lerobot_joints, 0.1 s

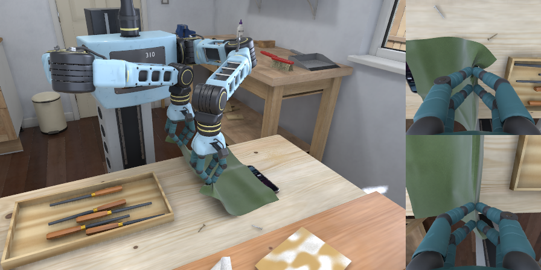R joints 101 9 -100 114 -83 78 24, 306 47 107, 0 0 -100, -19 -98 0, 0, tips 19 -4 131, 19 11 131, -19 13 130, -19 -3 130. L joints 99 9 -105 71 -77 80 -41, 520 4 107, 0 0 -100, -18 -98 0, 0, tips 19 5 132, 19 -8 133, -19 -8 133, -19 7 133. Torso joints 600. Base. Camera 1027 -364 561, -73 50 -47, 56 83 1
{"right_j1.pos": 101.4, "right_j2.pos": 8.9, "right_j3.pos": -100.1, "right_j4.pos": 113.5, "right_j5.pos": -83.3, "right_j6.pos": 77.9, "right_j7.pos": 23.8, "right_grip.pos": 0, "right_thumb_x.pos": 18.6, "right_thumb_y.pos": -4.2, "right_thumb_z.pos": 130.9, "right_index_x.pos": 18.6, "right_index_y.pos": 10.7, "right_index_z.pos": 130.6, "right_middle_x.pos": -18.6, "right_middle_y.pos": 12.9, "right_middle_z.pos": 130.2, "right_ring_x.pos": -18.6, "right_ring_y.pos": -2.5, "right_ring_z.pos": 130.3, "left_j1.pos": 98.8, "left_j2.pos": 8.6, "left_j3.pos": -104.7, "left_j4.pos": 70.5, "left_j5.pos": -77.3, "left_j6.pos": 80.5, "left_j7.pos": -40.8, "left_grip.pos": 0, "left_thumb_x.pos": 18.7, "left_thumb_y.pos": 5.2, "left_thumb_z.pos": 132.2, "left_index_x.pos": 18.6, "left_index_y.pos": -8.1, "left_index_z.pos": 132.8, "left_middle_x.pos": -18.6, "left_middle_y.pos": -7.8, "left_middle_z.pos": 132.7, "left_ring_x.pos": -18.6, "left_ring_y.pos": 7.5, "left_ring_z.pos": 132.5, "t1.pos": 599.8, "forward.pos": 0.0, "left.pos": 0.0, "turn_left.pos": 0.0}

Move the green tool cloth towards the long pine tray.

{"right_j1.pos": 99.6, "right_j2.pos": 13.1, "right_j3.pos": -105.1, "right_j4.pos": 118.7, "right_j5.pos": -87.9, "right_j6.pos": 74.3, "right_j7.pos": 25.0, "right_grip.pos": 0, "right_thumb_x.pos": 18.6, "right_thumb_y.pos": 9.5, "right_thumb_z.pos": 124.0, "right_index_x.pos": 18.6, "right_index_y.pos": -8.0, "right_index_z.pos": 121.7, "right_middle_x.pos": -18.6, "right_middle_y.pos": -4.6, "right_middle_z.pos": 122.5, "right_ring_x.pos": -18.6, "right_ring_y.pos": 14.4, "right_ring_z.pos": 120.3, "left_j1.pos": 95.2, "left_j2.pos": 3.4, "left_j3.pos": -106.1, "left_j4.pos": 66.6, "left_j5.pos": -78.7, "left_j6.pos": 77.7, "left_j7.pos": -39.4, "left_grip.pos": 0, "left_thumb_x.pos": 18.6, "left_thumb_y.pos": -11.3, "left_thumb_z.pos": 124.0, "left_index_x.pos": 18.6, "left_index_y.pos": 16.3, "left_index_z.pos": 119.6, "left_middle_x.pos": -18.6, "left_middle_y.pos": 16.1, "left_middle_z.pos": 119.7, "left_ring_x.pos": -18.6, "left_ring_y.pos": -16.3, "left_ring_z.pos": 119.6, "t1.pos": 601.5, "forward.pos": 0.1, "left.pos": 0.0, "turn_left.pos": 0.0}
